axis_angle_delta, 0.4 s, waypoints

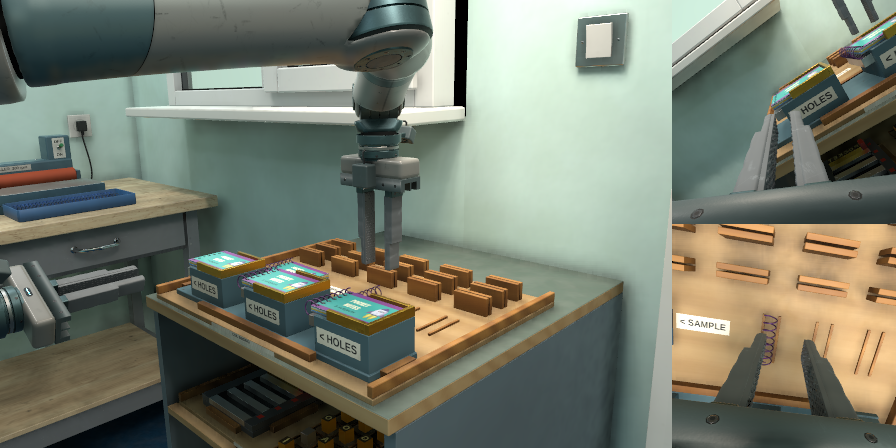R 724 -154 85, 0 0 -100, 0 -100 0, 40. L 409 80 76, 100 0 0, 0 -91 -42, 15. Base. Camera 41 -782 360, 67 71 -23, 73 -69 -3

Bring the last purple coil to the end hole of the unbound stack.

right position: 0.0 -0.2 -0.1; rotation: 1.00 -0.02 -0.09 0.2
left position: 0.0 -0.1 0.0; rotation: 0.93 0.37 -0.07 0.2
base: 0.0 4.1 0.1
